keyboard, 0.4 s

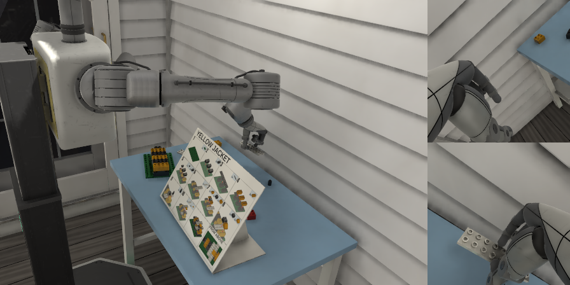R 194 698 1325, -2 100 4, 85 0 52, 13, tips 16 30 122, 18 72 123, 7 48 69, -11 46 62. L -270 669 1672, 0 100 0, -93 0 -37, 26, tips 14 -21 134, 17 -80 135, 7 -47 80, -11 -44 71. Base. Camera 1572, 3 46 89, 100 -6 0

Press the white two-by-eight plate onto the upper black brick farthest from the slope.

R> a62 w52 i1 q16 j1 x13
